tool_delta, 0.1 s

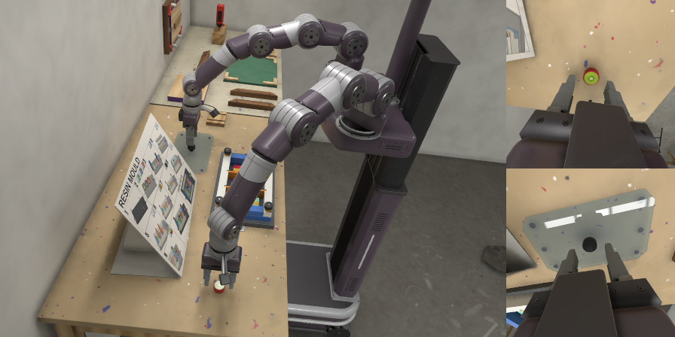R -144 853 1228, 0 100 1, 7 -1 100, 51. L 5 877 615, 0 100 1, 100 0 -7, 54. Base. Camera 922, 7 62 78, 99 -11 0

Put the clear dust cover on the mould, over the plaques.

R500499509500501498500 L500500501500499500500 B500500500
